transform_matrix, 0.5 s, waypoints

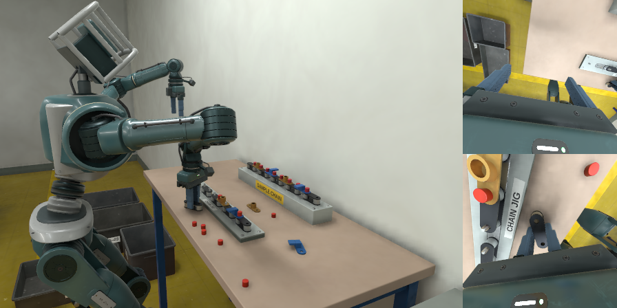R 330 -116 875, 0 0 -100, -83 -56 0, 23. L 421 364 1129, 0 0 -100, 0 -100 0, 110. Base. Camera 2 -1126 1316, 41 88 -25, 91 -42 0
right matrix: 0.562 -0.827 -0.002 0.330 -0.827 -0.562 0.002 -0.116 -0.003 0.000 -1.000 0.875; gripper: 0.023
left matrix: 1.000 0.002 0.000 0.421 0.002 -1.000 -0.001 0.364 0.000 0.001 -1.000 1.129; gripper: 0.110
base: 0.000 0.000 0.000

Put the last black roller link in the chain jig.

right matrix: 0.376 -0.927 0.001 0.357 -0.927 -0.376 0.003 -0.055 -0.002 -0.002 -1.000 0.938; gripper: 0.000
left matrix: 1.000 0.001 0.000 0.421 0.001 -1.000 -0.002 0.365 0.000 0.002 -1.000 1.130
base: 0.000 0.001 0.000
